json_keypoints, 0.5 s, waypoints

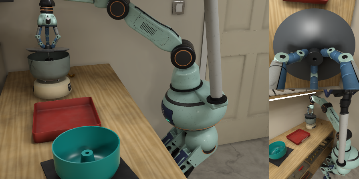R 586 -190 245, 8 16 -98, 89 -46 0, 33, tips 0 -23 146, 21 13 146, -22 13 146. Base. Camera 567 1246 585, -26 -89 -38, -96 28 0
{"arm": {"points": [576.6, -209.2, 363.4, 562.1, -178.3, 245.3, 609.2, -202.6, 245.1], "thumb": [0.0, -23.1, 146.0], "index": [21.1, 13.0, 146.2], "middle": [-22.3, 12.8, 145.7]}, "base": [0.0, 0.0, 0.000]}

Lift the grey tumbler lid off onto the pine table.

{"arm": {"points": [548.9, -246.2, 360.9, 552.4, -202.6, 247.5, 586.7, -220.7, 248.3], "thumb": [0.0, -1.5, 135.2], "index": [-7.7, -5.1, 128.2], "middle": [5.6, -2.4, 128.7]}, "base": [-0.2, 0.2, 0.000]}
